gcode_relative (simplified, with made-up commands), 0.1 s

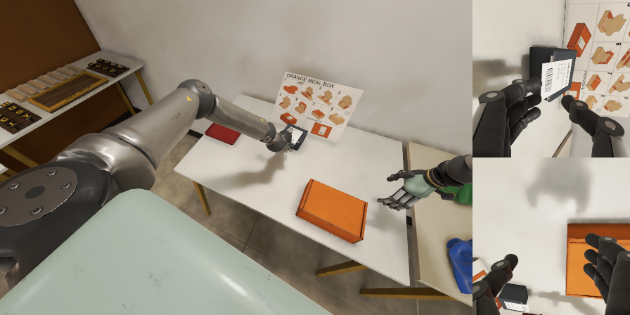R 684 -298 170, 13 20 -97, -99 -5 -14, 90, tips 0 -55 145, 23 53 147, 0 53 147, -23 52 147. L 777 140 127, 79 -4 -62, 61 -3 79, 26, tips 0 23 145, 23 -21 146, 0 -21 147, -23 -21 147. Base. Head 32 53. Camera 121 38 783, 51 32 -80, 52 -85 0

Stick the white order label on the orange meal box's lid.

T1 G91 G1 X0.0 Y0.0 Z0.0 A0.0 B0.0 C0.0 S90.1
T2 G91 G1 X3.5 Y0.5 Z-9.5 A0.0 B0.0 C-0.3 S25.9
